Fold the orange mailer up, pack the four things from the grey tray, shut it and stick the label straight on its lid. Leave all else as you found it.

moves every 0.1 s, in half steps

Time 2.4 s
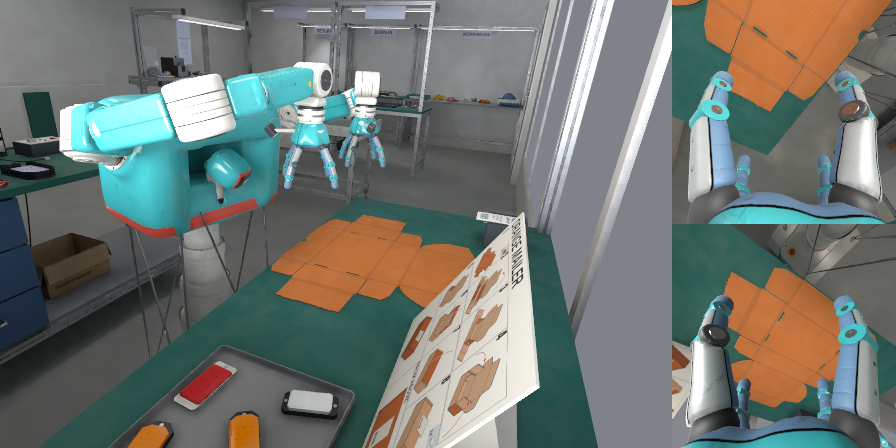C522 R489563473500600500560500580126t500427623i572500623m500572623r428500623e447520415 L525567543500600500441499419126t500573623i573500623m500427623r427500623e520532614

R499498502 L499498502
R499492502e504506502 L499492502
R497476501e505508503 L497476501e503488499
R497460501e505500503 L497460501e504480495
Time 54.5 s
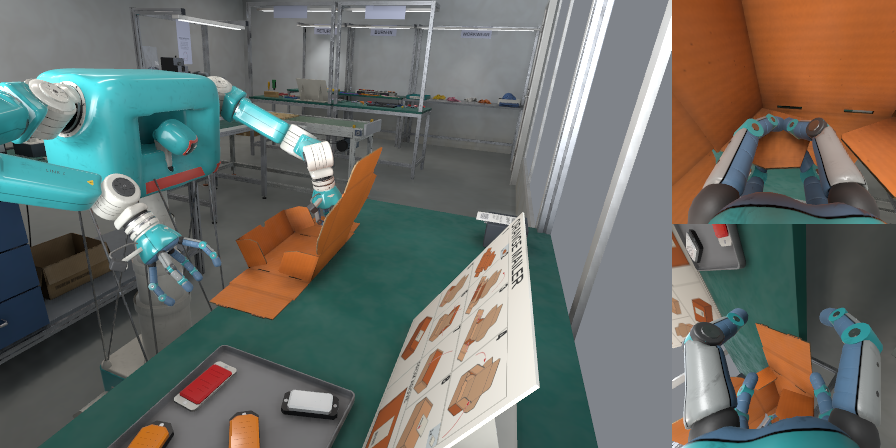C522 R435604421566573484485535593099t500443623i557500623m500556623r444500623e350534387 L505609512523597512410526465002t500506622i507500623m500492623r492500623e475561576

R512514488502494501500 Lt501478483m503532473
R520532476502486501500 L500512504t501478483m503532473
R516544481 Lt501478483m503532473
R510548494500496500500 Lt502478483m503532473r530500475
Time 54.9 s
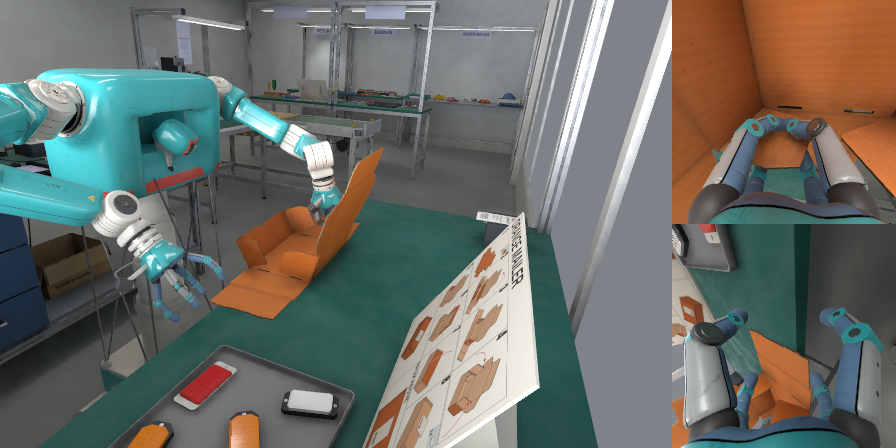C522 R438610417567573489479534592099t500443623i557500623m500556623r444500623e350536387 L505609511523597512410526465002t500506622i507500623m500492623r492500623e475561576

R505542498 Lt502478483m504532473
R505532498 Lt502478483m504532472
R513516495 Lt502478483m504532472
R525504490e521500501 Lt502478483i470500476m504532473
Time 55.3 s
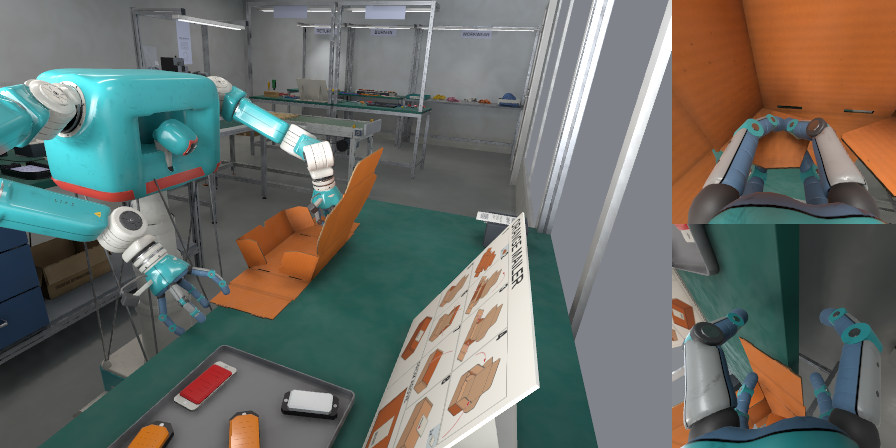C522 R441618416567573489478534592099t500443623i557500623m500556623r444500623e352542388 L505609511523597512410526465002t500506622i507500623m500492623r492500623e475561576

R532498489 Lt502478483m504532473
R532496489 Lt502478483m504532473
R519486493503500499500 Lt502478483m504532473
R509470500505500498500 Lt502478483m504532473r530500476
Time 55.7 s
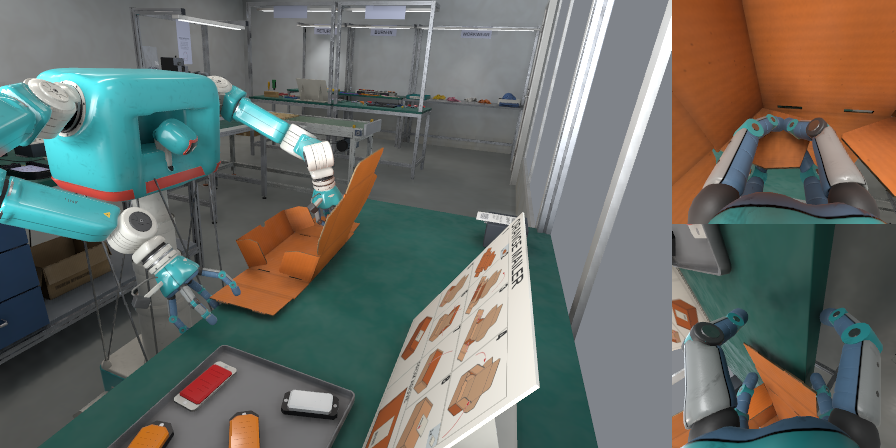C522 R446616414567573490478533592100t500443623i557500623m500557623r444500623e357541388 L505609511523597512410526465002t500506622i507500623m500492623r492500623e474561576

R503454504508500497500 Lt502478483m504532473
R504444506511500496500 Lt502478483m504532472
R507438512514500498500 Lt502478483m504532472
R513436519517498502500 Lt502478483m504532472
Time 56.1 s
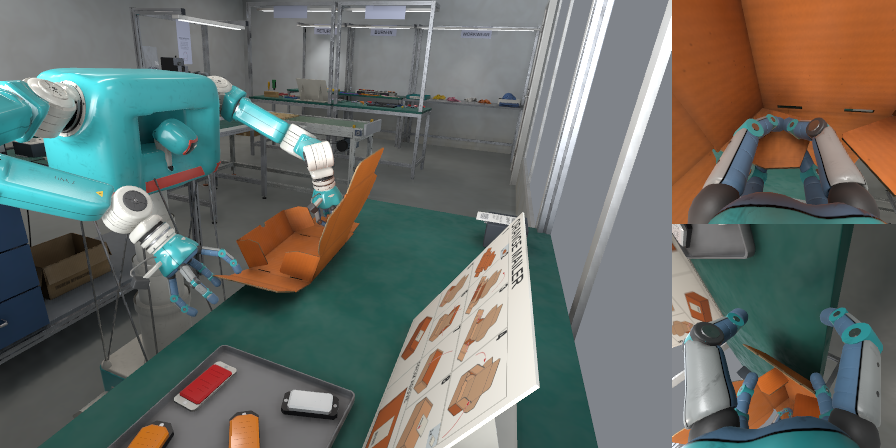C522 R447604417569573497479525595100t500443623i557500623m500557623r444500623e354533387 L505609511523597512410526465002t500506622i507500623m500491623r492500623e474561576

R517438528518496504500 Lt502478483m504533472
R523444535517496506500 Lt502478483m504533472
R525450541513496506500 Lt502478483m504533472
R526454548510496507500 Lt502478483m504533472
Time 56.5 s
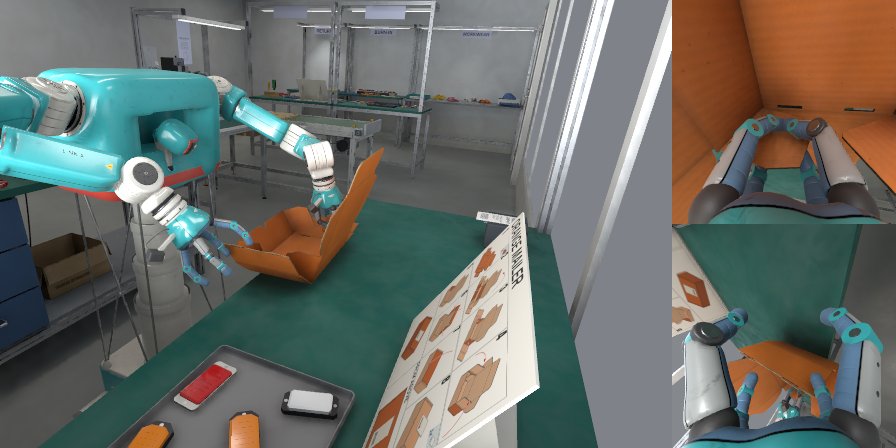C522 R451594424566575506475514596100t500443623i557500623m500557623r444500623e358525387 L505609511523597512410526465002t500506622i507500623m500491623r492500623e475561576

R521474554505496509500 Lt502478483m504533472
R513496560497498510500 Lt502478483m504533472
R505510563493498510500 Lt502478483m504533472
R498514559491498509500m500501500 Lt502478483m504533472
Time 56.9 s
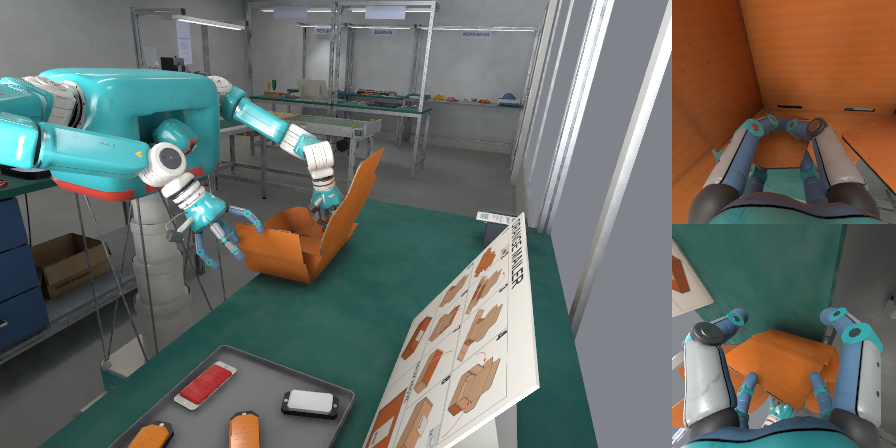C522 R454592438560580507472513595098t500443623i557500623m500555623r444500623e369526389 L505609512523597512410526465002t500506622i507500623m500491623r492500623e475561576

R486522553492496507500m500502500 Lt502478483m504533472
R473528547493496505500m500503500 L497514505t502478483m504533472r529500477
R467532542493496505500m500501500r499500500 L495516506500502496500t502478483i471500477m504533472
R465532541493496505500e524524509 L489520508495502487500t502478483m504533472
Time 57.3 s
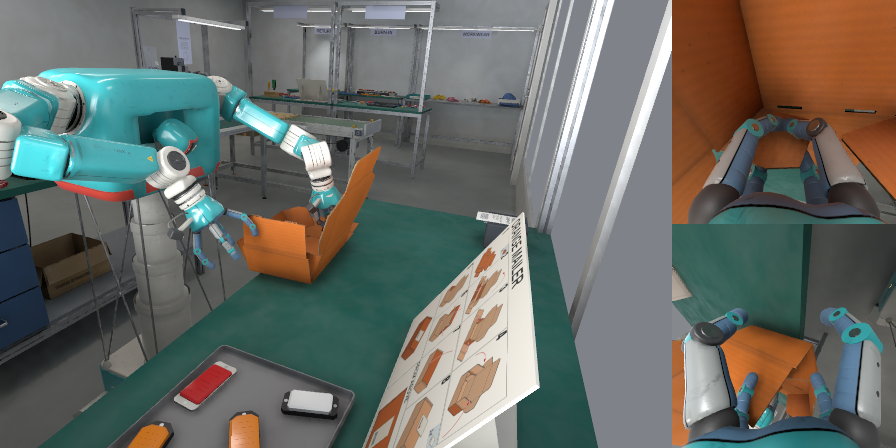C522 R448599448556583504468517593100t500443623i557500623m500557623r444500623e376532391 L505610512527596510411529465002t500506622i507500623m500492623r492500623e474562577

R471528542500504504500 L489524510493500483500t502478483m504533472
R479520539507512503500 L489526508492500485500t502478483m504533472
R487514532512520503500 L491524509494502484500t502478483m505533472
R495508524514526502500 L492526507494502484500t502478483m505532472e495516524
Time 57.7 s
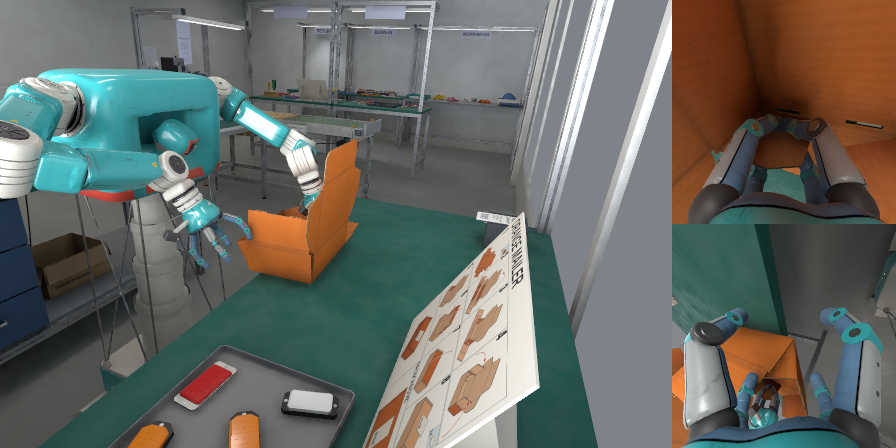C522 R444603456554584502479511597100t500443623i557500623m500557623r444500623e380538393 L503612512541591502416539463001t500506622i507500623m500492622r492500623e474567583

R499504521517528502500 L494526508493500488500t502478483m505532472e495514520
R499504520517526502500 L497524507495500491500t502478482m505532472
R501502512511516501500 L497520505499502497500t502478483m505532472
Lt500479484i469500473m500532474r531500473
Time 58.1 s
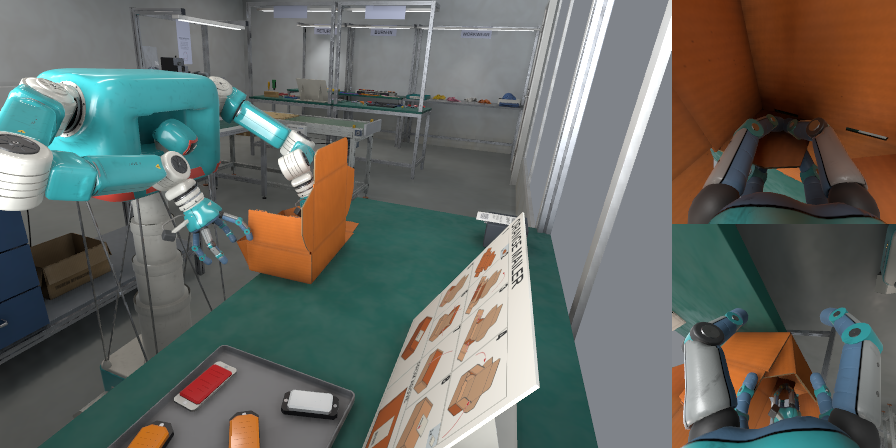C522 R443604459554584502494501600100t500443623i557500623m500557623r443500623e382544395 L502613513548587496419543461001t500506622i507500623m500492622r492500623e473568587

hold
R502500501
R504500500 L498520504
R520498492
R539498483500498500500r498500499 L500522504
R544498481 L500522504505500504500
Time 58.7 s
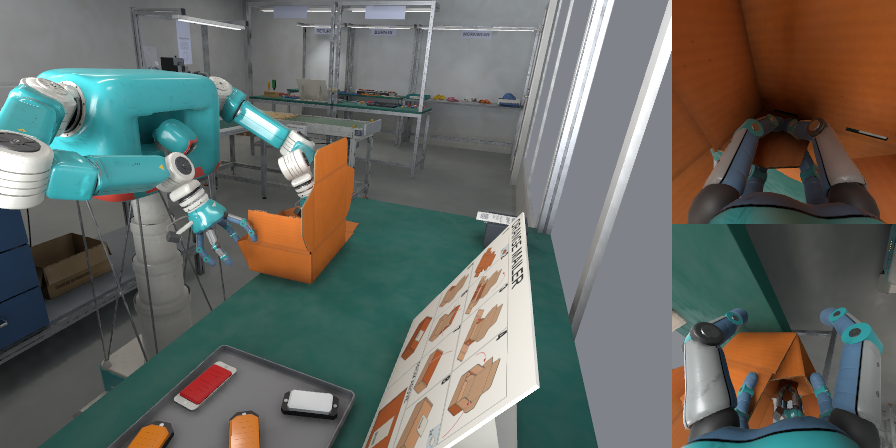C522 R448604457554584502494501600100t500443623i557500623m500557623r444500623e383543395 L502613513548587496419543461001t500506622i507500623m500492622r493500622e473568588

R538498485 L500522504504500502500
R536498486 L499522506498500495500
R535498488m500499500 L498522508491502487500
R524498492r499500500 L498522508486504482500
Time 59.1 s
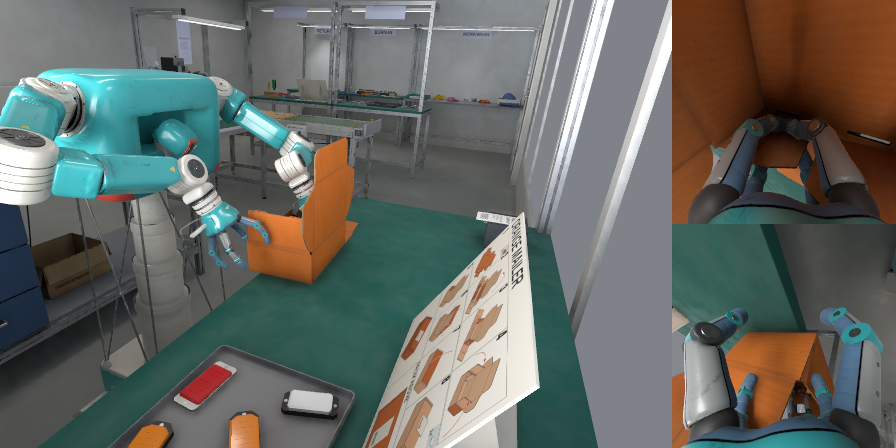C522 R455604454554584503494501600101t500443623i557500623m500558623r443500622e385541396 L502613513554583492422547459001t500506622i507500623m500492622r493500622e472570590

Rm500498500 L498522508484506479500
Rr499500501 L497522507481506475500
Rm500498500 L497528505480506468500e480528537
Rm500497501 L500536504480508464500e476532535
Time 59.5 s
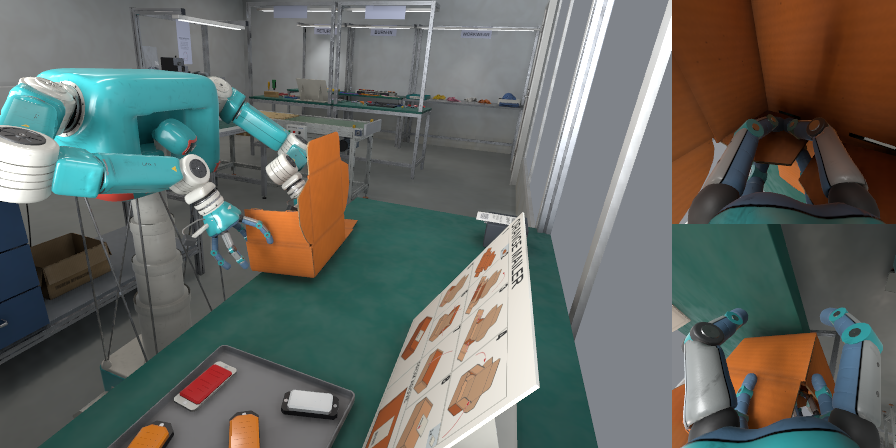C522 R455604454554584503493501600102t500443623i557500623m500559622r442500623e385541396 L501611513566572479428553455002t500507622i506500622m500492623r493500622e471573597

R506500496497498501500m500496501 L503544504481508462500e472538535
R507502499500500500500m500495501r501500500 L507504499501500503500e501500498
Rm500493501 L511508496505500509500
R504500500502502501500m500495501
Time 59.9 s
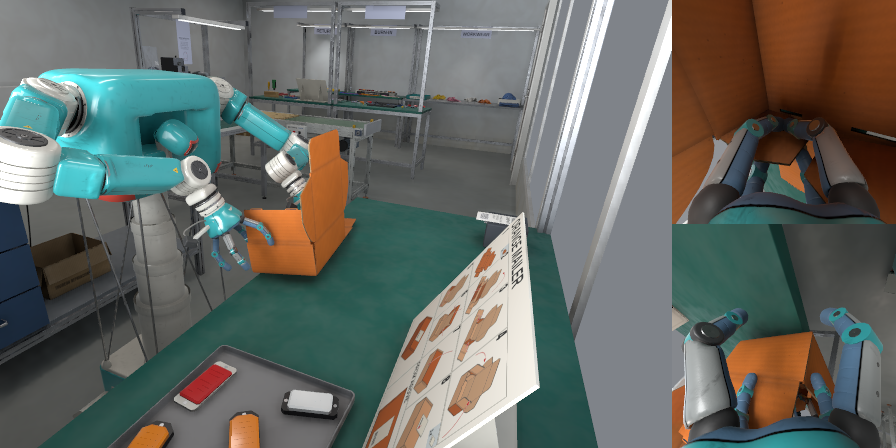C522 R457605453554584503492501600100t500443623i557500623m500556623r443500623e385541396 L502611513566572479428552454001t500507622i507500623m500492623r493500622e471572598

R494494504 L496498503494502488500
hold
hold
R503500499502500505500m500499500 L503502499501500503500
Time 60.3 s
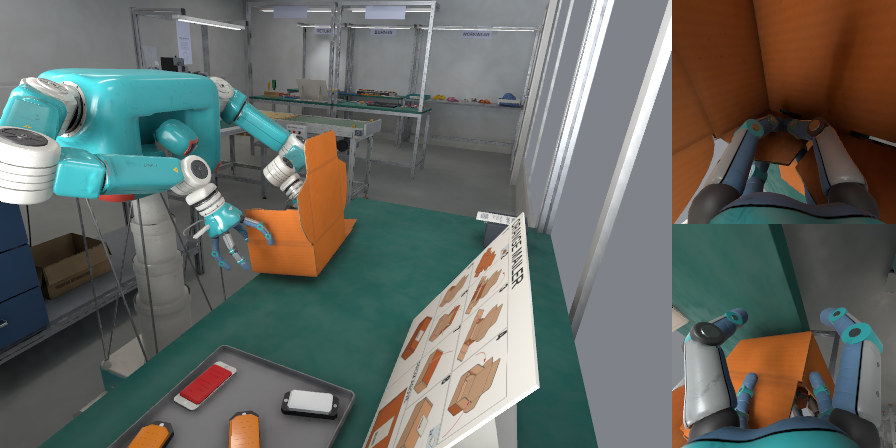C522 R456604453554584503493501600098t500443623i557500623m500555624r443500623e385541396 L502611513569569477430554454001t500507622i507500623m500492623r493500622e470573599

R503496499504500511500r501500500 L503502499503500508500
R506496496506500512500m500501500 L504506497505502509500
R508498497506500512500 L504506497504502511500
R508496497504500511500 L504502497504500511500
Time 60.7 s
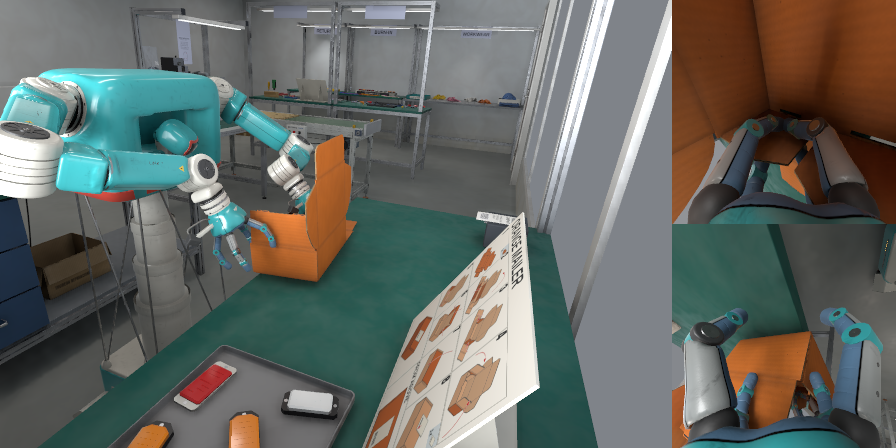C522 R457604453547588506493497600099t500443623i557500623m500555624r444500623e387539396 L502612513563575479426550456001t500507622i507500623m500492623r493500622e471572597

R504496500503500508500 L501502498503500508500
Rm500501500 L501506498
R500498500 L500510500
hold
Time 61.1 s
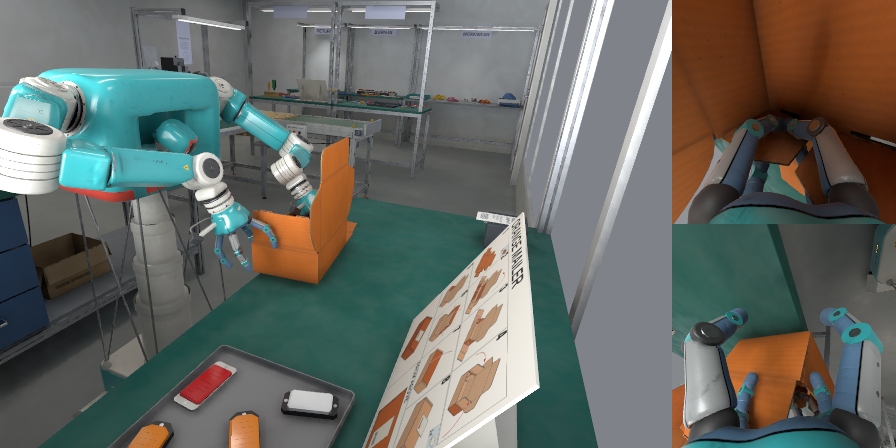C522 R458604453544590507493495600099t500443623i557500623m500556624r444500623e387538397 L503613513561577480424548456001t500507622i507500623m500492623r493500622e471572596

Rm500501499
Rm500502499 L500508500
Rr499500499
hold
hold
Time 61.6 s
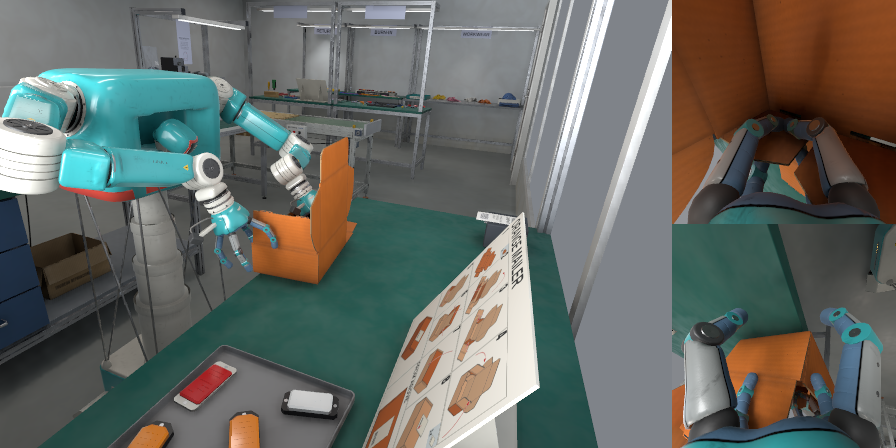C522 R458604453544590507493495600101t500443623i557500623m500557623r444500623e387538397 L503613513561577480424549456001t500507622i507500623m500492623r493500622e471572596

Rr499500500
R497498501
hold
R500498500
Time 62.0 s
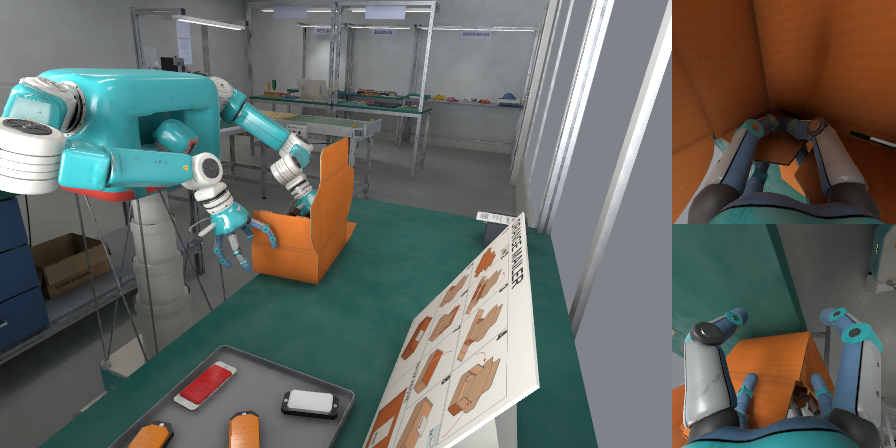C522 R458604453544590507493495600101t500443623i557500623m500558623r443500623e387538397 L503613513561577480424549456001t500507622i507500623m500492623r493500622e471572596

Rm500499501
hold
L500510500500500500500
Rr500500501 L499512502499500497500
Rm500499500 L499514502498500495500
hold
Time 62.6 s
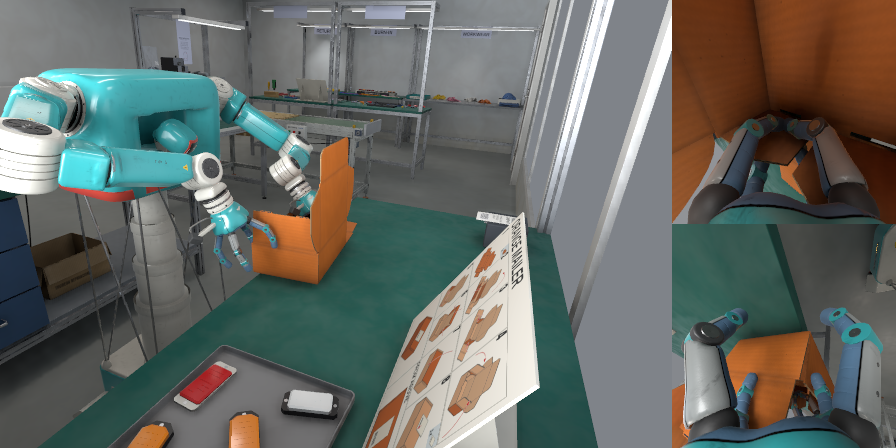C522 R458604453544590507493495600101t500443623i557500623m500557623r443500623e387538397 L503613513562576480425550456001t500506622i507500623m500492623r493500622e471573597

R499498488488482492500 L499514502499500497500
R495496469468452478500m500499500
R498492459458434476500
R505484458459434485500
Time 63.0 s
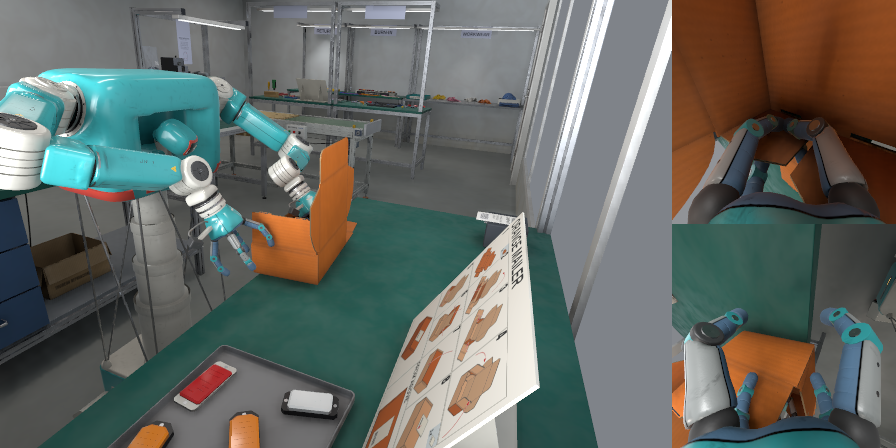C522 R457603447552585505464516592100t500443623i557500623m500557623r443500624e382535394 L503613513564574479426551456001t500506622i507500623m500492623r493500622e470573597

R521474466469450494500r500500499
R537466473486476498500
R547460480
R551456482
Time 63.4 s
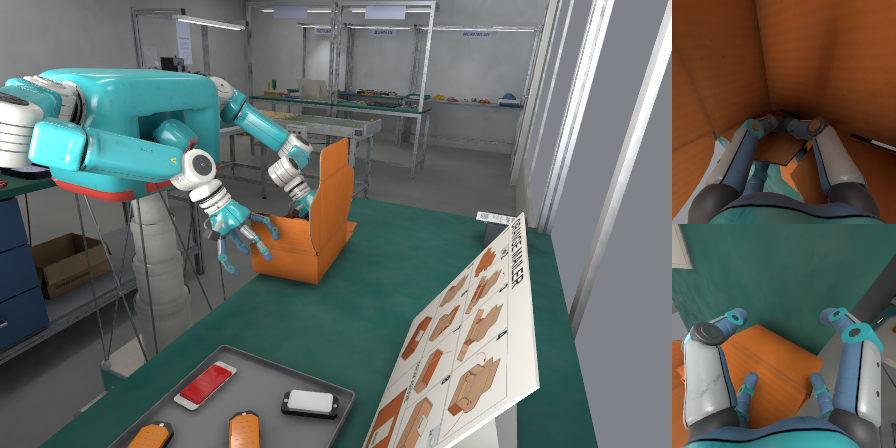C522 R464596441554584506445530578100t500443623i557500623m500557623r444500623e383527394 L503613513564574479426551456001t500506622i507500623m500492623r493500622e470573597

R547456489502506501500
R539460503504514502500
R528466520505520503500r498500500e534482516
R518470531507526503500
